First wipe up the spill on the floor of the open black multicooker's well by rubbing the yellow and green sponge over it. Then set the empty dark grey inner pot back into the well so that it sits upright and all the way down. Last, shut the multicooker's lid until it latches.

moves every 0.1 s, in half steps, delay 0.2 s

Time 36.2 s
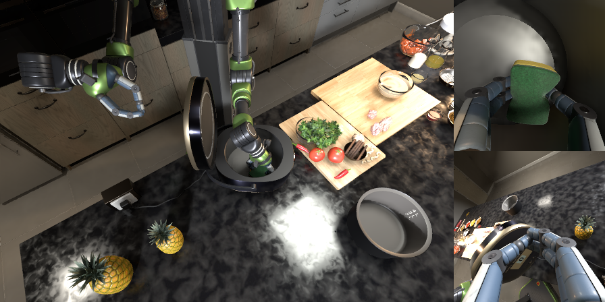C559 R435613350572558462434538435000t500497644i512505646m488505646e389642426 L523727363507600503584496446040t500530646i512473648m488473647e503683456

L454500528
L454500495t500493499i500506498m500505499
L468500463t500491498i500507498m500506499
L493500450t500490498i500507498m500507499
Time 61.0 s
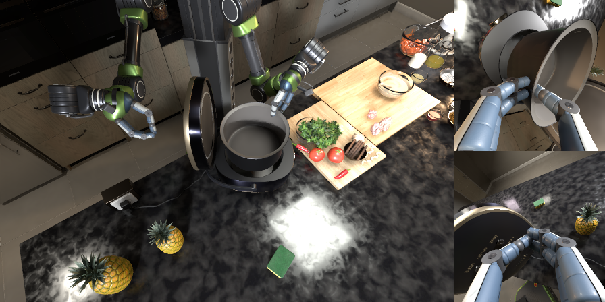C559 R435636350572559462434538435000t500497644i512505646m488505646e389665426 L533666390461581457445442440000t500509646i512492646m488492646e530703457

L502514504494500505500
L504522505492502507500
L504524505
L501524506494500505500
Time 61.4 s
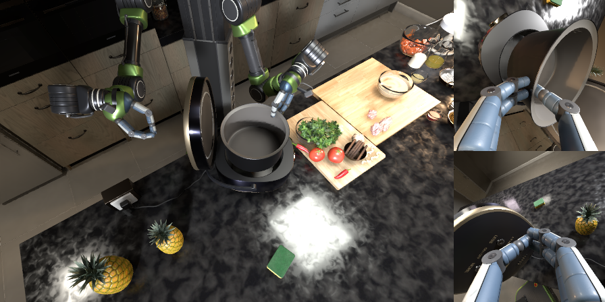C559 R435636350572559462434538435000t500497644i512505646m488505646e389665426 L533668390460581457445441441000t500509646i512492646m488492646e529704459

L499526504
L499526504
L499526504
L499534504m500515494
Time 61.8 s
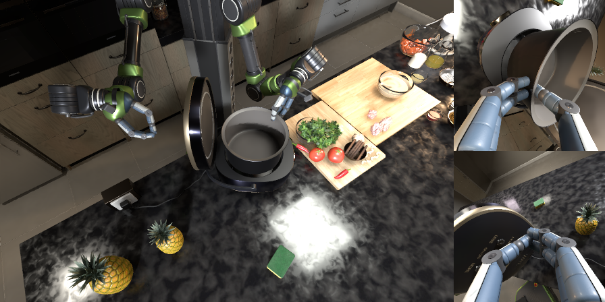C559 R435636350572559462434538435000t500497644i512505646m488505646e389665426 L534675390459579455446439442000t500509646i512492646m488492646e524706464

L498544503
L498554503
L496560505
L498560506500500500500
